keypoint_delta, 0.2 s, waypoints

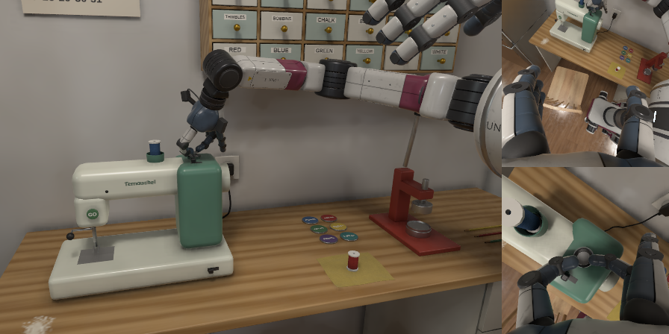R -140 261 959, -34 89 31, 59 -5 81, 13, tips 0 -18 129, 23 87 141, 0 12 131, -23 88 140. L 183 -21 403, -39 68 62, 80 -8 59, 126, tips 0 76 145, 23 -74 147, 0 -74 147, -23 -74 147. Camera 555, 0 30 96, 100 -1 0

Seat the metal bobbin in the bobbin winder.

R499500500494501491509499511t500491500i500504497m500510500r500503498 L500500500
